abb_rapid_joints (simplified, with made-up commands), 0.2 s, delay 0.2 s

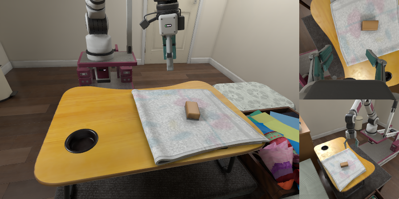R joints -7 32 24 82 -6 61 -43, 897 259 401, 6 17 -98, 95 -31 0, 94. Torso joints 194. Camera 1389 66 600, -79 21 -57, 22 97 6
MoveAbsJ [-6.8,31.9,23.9,82.4,-6.0,60.6,-42.8], v10, fine, tool0;
g_MoveTo 94.1;
Set_torso [193.9];

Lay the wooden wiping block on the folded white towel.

Stop;
